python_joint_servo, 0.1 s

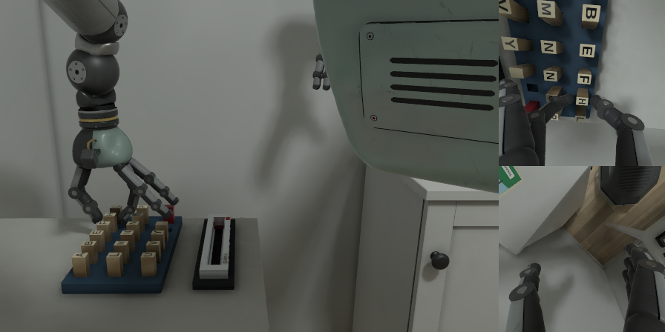R joints -7 122 7 113 -75 28 31, 412 -477 246, 0 0 -100, 0 100 0, 126, tips 0 -75 145, 23 74 147, 0 74 147, -23 74 147. L joints 99 4 -119 73 -64 18 21, 580 9 47, -2 -2 -100, 77 64 -3, 25, tips 0 22 145, 23 -98 133, 0 -20 146, -23 -103 129. Torso joints 703. Base. Camera -24 403 325, 59 -76 -27, -78 -62 1
right.servo_j([-0.129, 2.131, 0.116, 1.969, -1.302, 0.493, 0.537])
right.gripper.move(0.126)
right.move_thumb(0.000, -0.075, 0.145)
right.move_index(0.023, 0.074, 0.147)
right.move_middle(0.000, 0.074, 0.147)
right.move_ring(-0.023, 0.074, 0.147)
left.servo_j([1.736, 0.062, -2.077, 1.280, -1.120, 0.320, 0.373])
left.gripper.move(0.025)
left.move_thumb(0.000, 0.022, 0.145)
left.move_index(0.023, -0.098, 0.133)
left.move_middle(0.000, -0.020, 0.146)
left.move_ring(-0.023, -0.103, 0.129)
torso.move(0.703)
base.move(0.000, 0.000, 0.000)

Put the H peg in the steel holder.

left.servo_j([1.737, 0.063, -2.076, 1.281, -1.120, 0.320, 0.374])
left.gripper.move(0.023)
left.move_thumb(0.000, 0.019, 0.145)
left.move_index(0.023, -0.103, 0.129)
left.move_middle(0.000, -0.017, 0.146)
left.move_ring(-0.023, -0.104, 0.129)
